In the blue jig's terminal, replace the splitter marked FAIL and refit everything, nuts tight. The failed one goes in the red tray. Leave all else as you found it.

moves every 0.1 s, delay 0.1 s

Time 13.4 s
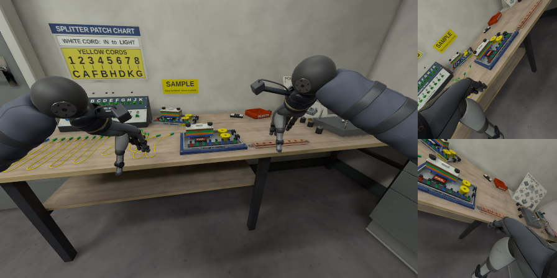C526 R552554358500600500522500597096t515488623i521606624m504606625r487607622l472604602e601540285 L442563341500600500477500403096t515512623i521394624m504394625r487393622l472396602e375557288 E514526

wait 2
Li501500500r500511501l500502501
Li502500500m501500500r500542494l502524507
Li502500500m502500500r502563467l506554496
Lr503551448l507561468
Ll504537454
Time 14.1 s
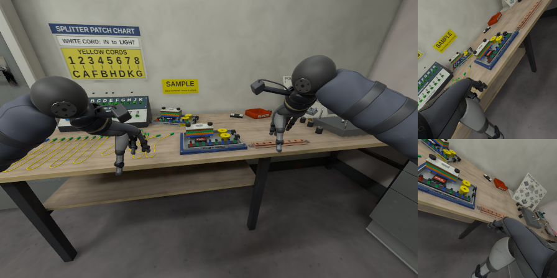C526 R552554358500600500522500597096t515488623i521606624m504606625r487607622l472604602e601540285 L442563341500600500477500403096t515512623i523395624m505394625r488449603l476437606e375557288 E514526

Ll502511463
Ll500500484
Lr500499495l501500495
Ll500500498
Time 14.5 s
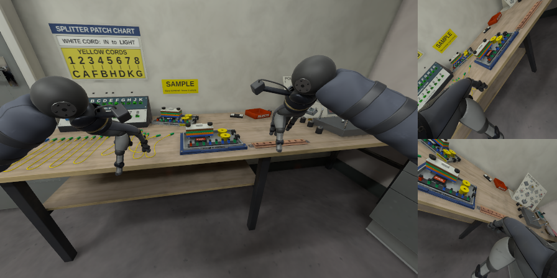C526 R552554358500600500522500597096t515488623i521606624m504606625r487607622l472604602e601540285 L442563341500600500477500403096t515512623i523394624m506394625r490461570l479461561e375557288 E514526

Ri501500500r500489501l500498501
Ri502500500m501500500r500458494l502476507
Ri502500500m502500500r502437467l506446496
Rm502500500r503449447l507439468
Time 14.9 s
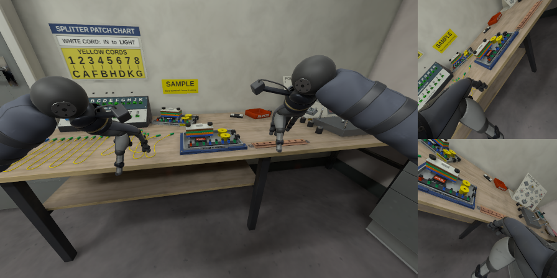C526 R552554358500600500522500597096t515488623i522605624m504606625r487577620l473589608e601540285 L442563341500600500477500403096t515512623i523394624m506394625r490460566l479461560e375557288 E514526

Rr502477457l505461455
Rl501489465
Rr500500496l500501484
Rr500500498l500501494
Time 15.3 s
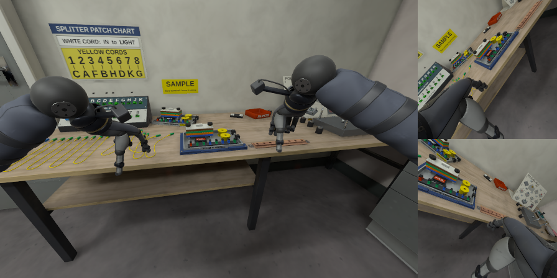C526 R552554358500600500522500597096t515488623i523606624m506606625r490540571l478538564e601540285 L442563341500600500477500403096t515512623i523394624m506394625r490460566l479461560e375557288 E514526

R500498500r500501495l501500497 L500498500
R500494500r500500498e500494500 L500494500e500494500
R500488500r500500498e500488500 L500488500e500487499
R500482499r500500499e500483500 L500482499e500483500
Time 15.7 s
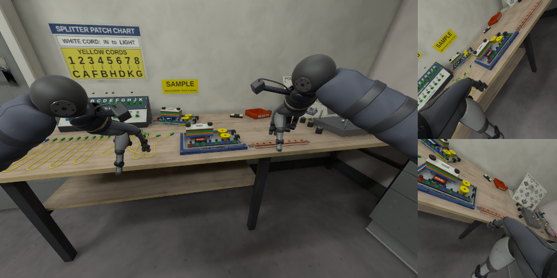C526 R552554358500600500522500597096t515488623i523606624m506606625r490540568l479539560e601539285 L442562341500600500477500403096t515512623i523394624m506394625r490460566l479461560e375556288 E514526

R500478499e499480500 L500478499e501481502
R500476500e499478500 L500477500e502480502
R500477500e499479500 L500477500e501479502
R500481500e500481500 L500480500e500480500
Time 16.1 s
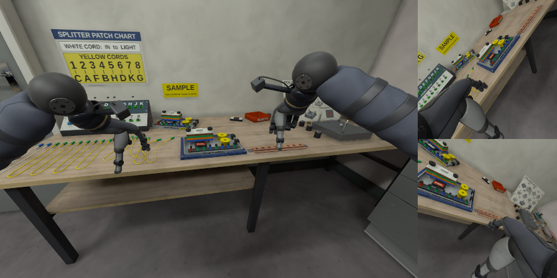C526 R552552358500600500522500597096t515488623i523606624m506606625r490540567l479539560e601538285 L442561341500600500478500403096t515512623i523394624m506394625r490460566l479461560e375555289 E514526

R500482500e500482500 L500482500e500481500
R501482500e501482500 L500482500e500482500
R500480500e501480500 L500481500e500480500
R500478500e500478500 L501478500e500478500
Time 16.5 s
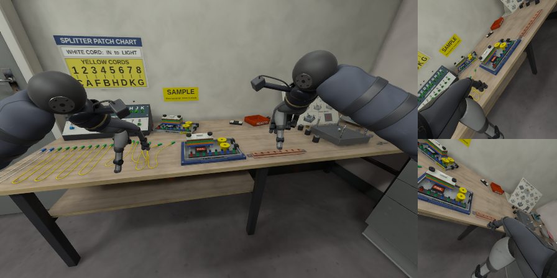C526 R552553358500600500522500597096t515488623i523606624m506606625r490540567l479539560e601538285 L442561341500600500477500403096t515512623i523394624m506394625r490460566l479461560e375556289 E514526

R500478500e500478500 L500477499e500478500
R500479500e500479500 L500479499e500479500
R500480500e501480500 L500480500e499479499
R500478500e500478500 L500478500e500478500
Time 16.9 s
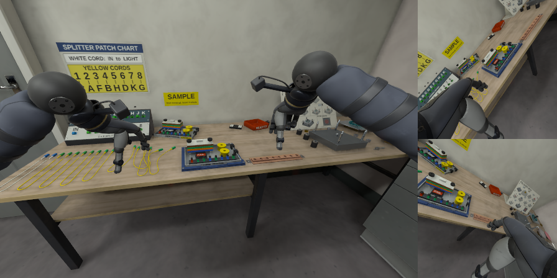C526 R552553358500600500522500597096t515488623i523606624m506606625r490540567l479539560e601538285 L442561341500600500477500403096t515512623i523394624m506394625r490460566l479461560e375555289 E514526

R501478499e501478499 L500478500e500478500
R500479499e500479499 L500479500e500479500
R500482500e500482500 L500481500e500481500
R500482500e500482500 L500482500e500482500
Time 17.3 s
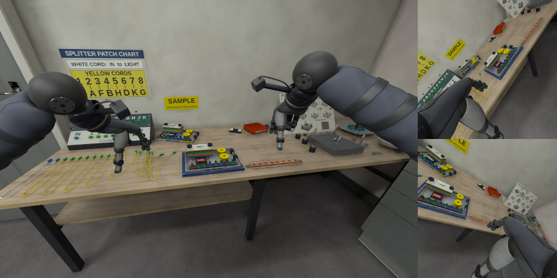C526 R552552358500600500522500597096t515488623i523606624m506606625r490540567l479539560e601538285 L442560341500600500477500403096t515512623i523394624m506394625r490460566l479461560e375555289 E514526

R500485500e501483500 L500485500e499482499
R500489500e502486500 L500490500e498485497
L500495499e499492498
Le499499499
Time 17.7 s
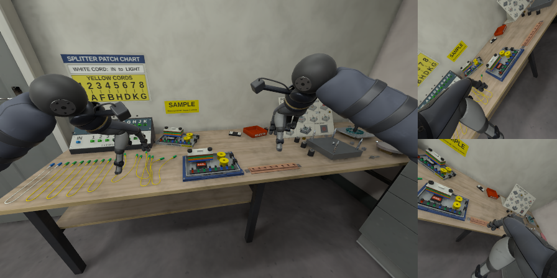C526 R552554358500600500522500597096t515488623i523606624m506606625r490540567l479539560e601540285 L442563341500600500477500403096t515512623i523394624m506394625r490460566l479461560e374557288 E514526

hold
hold
hold
R505505493500498500500t500503501i500494501m500497500 L503508500500503500500t500497501i501506501m500503500
